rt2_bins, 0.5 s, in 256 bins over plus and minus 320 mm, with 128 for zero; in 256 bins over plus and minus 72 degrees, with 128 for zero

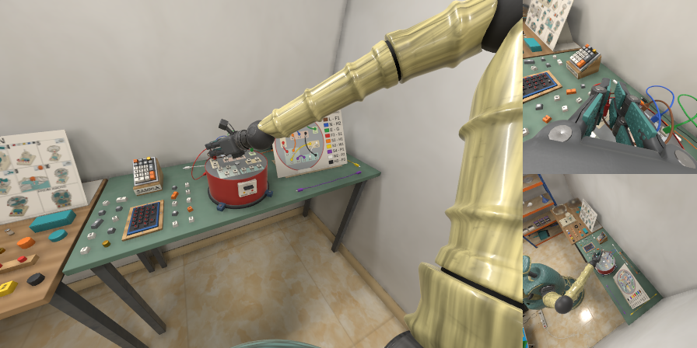R 761 -40 207, 69 60 -41, 66 -76 0, 10. Base. Head -18 34. Camera 134 -28 496, 79 -26 -56, -31 -95 0

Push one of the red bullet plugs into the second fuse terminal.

0 132 130 121 128 128 128 235 128 128 128 128 128
